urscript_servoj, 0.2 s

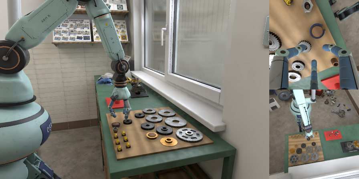R joints -9 35 118 -2 19 -105, 402 69 51, 0 1 -100, -44 90 1, 55, tips 0 -35 146, 31 17 146, -31 18 146. Torso joints 280. Base. Camera 257 -753 403, 25 93 -26, 97 -26 -2
servoj([-0.1552, 0.6125, 2.0593, -0.0433, 0.3381, -1.8360])
rq_move(156)
set_thumb([0.000, -0.035, 0.146])
set_index([0.031, 0.017, 0.146])
set_middle([-0.031, 0.018, 0.146])
set_torso([0.280])
set_base([0.000, 0.000, 0.0000])

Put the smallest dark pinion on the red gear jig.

servoj([-0.1582, 0.6110, 2.0647, -0.0555, 0.3286, -1.8147])
set_thumb([0.000, -0.036, 0.146])
set_index([0.032, 0.018, 0.146])
set_middle([-0.031, 0.018, 0.147])
